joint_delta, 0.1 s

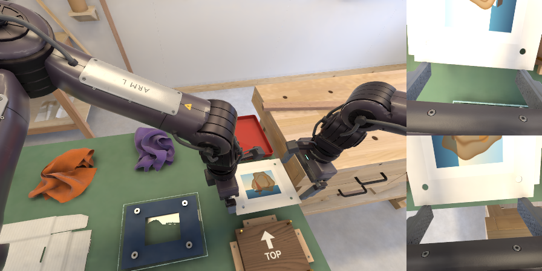R joints 112 64 -122 116 -69 10 -142, 415 -259 83, -4 16 -99, 98 21 0, 110. L joints 109 9 -114 112 -56 6 -65, 371 -55 82, 3 -16 -99, -98 -21 0, 110. Torso joints 715. Base. Head 2 50. Camera 137 1 601, 64 2 -77, 4 -100 0

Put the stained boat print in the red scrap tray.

R498500501500504504501500 L499501501499505498499500 B499500500
